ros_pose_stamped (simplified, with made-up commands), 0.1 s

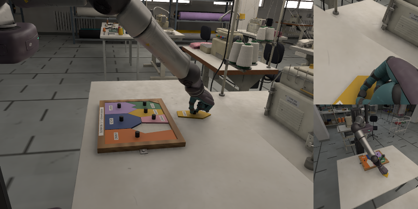R 718 8 22, -7 35 -93, 98 18 0, 3, tips 15 32 124, 16 57 126, 6 44 69, -10 40 62, -20 38 55. Base. Camera 310 -785 427, 27 87 -40, 96 -27 4
pose: {position: {x: 0.7179, y: 0.0078, z: 0.0224}, orientation: {x: -0.628, y: -0.756, z: -0.114, w: 0.141}}
gripper: {position: 0.0035}
thumb: {thumb_x: 0.0153, thumb_y: 0.0319, thumb_z: 0.1243}
index: {index_x: 0.0160, index_y: 0.0565, index_z: 0.1257}
middle: {middle_x: 0.0062, middle_y: 0.0441, middle_z: 0.0688}
ring: {ring_x: -0.0098, ring_y: 0.0399, ring_z: 0.0615}
little: {little_x: -0.0204, little_y: 0.0382, little_z: 0.0548}
base: {forward: 0.0000, left: 0.0000, turn_left: 0.000}

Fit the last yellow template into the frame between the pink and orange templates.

pose: {position: {x: 0.7180, y: 0.0079, z: 0.0370}, orientation: {x: -0.628, y: -0.756, z: -0.114, w: 0.141}}
gripper: {position: 0.0000}
thumb: {thumb_x: 0.0163, thumb_y: 0.0429, thumb_z: 0.1209}
index: {index_x: 0.0180, index_y: 0.0455, index_z: 0.1213}
middle: {middle_x: 0.0061, middle_y: 0.0441, middle_z: 0.0691}
ring: {ring_x: -0.0101, ring_y: 0.0402, ring_z: 0.0623}
little: {little_x: -0.0197, little_y: 0.0381, little_z: 0.0545}
base: {forward: 0.0000, left: 0.0001, turn_left: 0.000}
